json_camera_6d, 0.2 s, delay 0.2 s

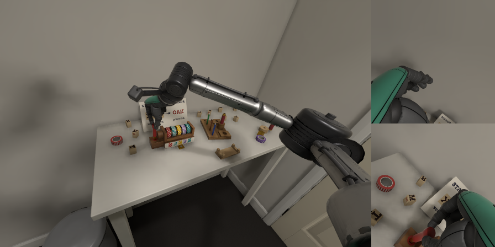R -112 3 484, -12 80 58, -61 -52 59, 4, tips 16 34 124, 16 60 125, 6 45 63, -10 43 56, -22 42 51. L -210 -146 124, 45 -15 88, 88 27 -40, 96, tips 15 12 123, 21 -106 124, 4 -106 125, -13 -107 122, -28 -104 102. Base. Head -25 21. Camera 384, 11 -83 -55
{"right": {"position": [-0.112, 0.003, 0.484], "rotation": [-0.781, 0.291, -0.553, -0.614, -0.520, 0.593], "gripper": 0.004, "thumb": [0.016, 0.034, 0.124], "index": [0.016, 0.060, 0.125], "middle": [0.006, 0.045, 0.063], "ring": [-0.010, 0.043, 0.056], "little": [-0.022, 0.042, 0.051]}, "left": {"position": [-0.210, -0.146, 0.124], "rotation": [0.180, -0.950, -0.255, 0.876, 0.273, -0.398], "gripper": 0.096, "thumb": [0.015, 0.012, 0.123], "index": [0.021, -0.106, 0.124], "middle": [0.004, -0.106, 0.125], "ring": [-0.013, -0.107, 0.122], "little": [-0.028, -0.104, 0.102]}, "base": [0.000, 0.000, 0.000], "head": [-0.436, 0.358]}

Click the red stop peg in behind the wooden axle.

{"right": {"position": [-0.113, 0.010, 0.489], "rotation": [-0.780, 0.291, -0.553, -0.615, -0.520, 0.593], "gripper": 0.000, "thumb": [0.019, 0.057, 0.115], "index": [0.020, 0.039, 0.116], "middle": [0.006, 0.045, 0.062], "ring": [-0.010, 0.043, 0.056], "little": [-0.021, 0.041, 0.052]}, "left": {"position": [-0.209, -0.146, 0.124], "rotation": [0.180, -0.950, -0.255, 0.876, 0.273, -0.398], "gripper": 0.096, "thumb": [0.015, 0.012, 0.123], "index": [0.021, -0.106, 0.124], "middle": [0.004, -0.106, 0.125], "ring": [-0.013, -0.107, 0.122], "little": [-0.028, -0.104, 0.102]}, "base": [0.000, 0.000, 0.000], "head": [-0.438, 0.357]}
